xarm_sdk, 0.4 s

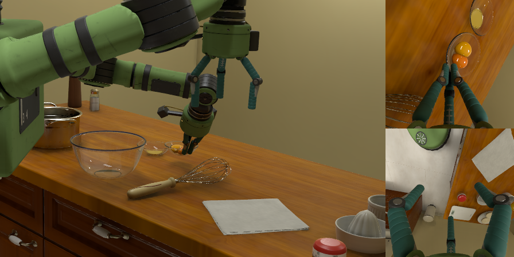R 464 34 1207, 0 0 -100, 0 100 0, 102. L 426 609 959, -17 52 -84, -27 80 54, 5. Camera 362 -1074 1433, 4 97 -24, 100 -3 5
right.set_servo_cartesian([463.8, 33.6, 1207.5, -180.0, 0.0, -180.0])
right.set_gripper_position(849)
left.set_servo_cartesian([426.3, 609.4, 959.5, 147.2, 0.4, -161.4])
left.set_gripper_position(45)

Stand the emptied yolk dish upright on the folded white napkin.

right.set_servo_cartesian([463.7, 33.4, 1207.6, -180.0, 0.0, -180.0])
right.set_gripper_position(850)
left.set_servo_cartesian([419.4, 605.6, 997.9, 147.2, 0.3, -160.9])
left.set_gripper_position(0)
